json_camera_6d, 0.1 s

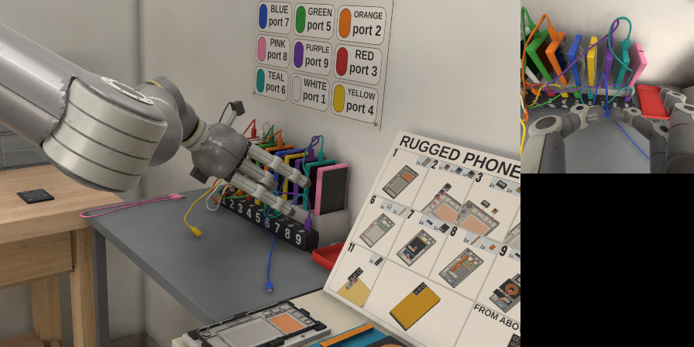R 7 23 1154, 66 49 57, 57 17 -80, 7, tips 0 -17 159, 30 96 176, 0 13 160, -30 96 176. Base. Camera 473, 4 -96 -29
{"arm": {"position": [0.007, 0.023, 1.154], "rotation": [0.492, -0.854, 0.170, 0.569, 0.168, -0.805], "gripper": 0.007, "thumb": [0.000, -0.017, 0.159], "index": [0.030, 0.096, 0.176], "middle": [0.000, 0.013, 0.160], "ring": [-0.030, 0.096, 0.176]}, "base": [0.000, 0.000, 0.000]}

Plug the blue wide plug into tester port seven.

{"arm": {"position": [0.020, 0.023, 1.172], "rotation": [0.421, -0.904, 0.072, 0.519, 0.175, -0.837], "gripper": 0.000, "thumb": [0.000, -0.001, 0.148], "index": [0.030, 0.094, 0.177], "middle": [0.000, -0.011, 0.143], "ring": [-0.030, 0.095, 0.176]}, "base": [0.000, 0.000, 0.000]}
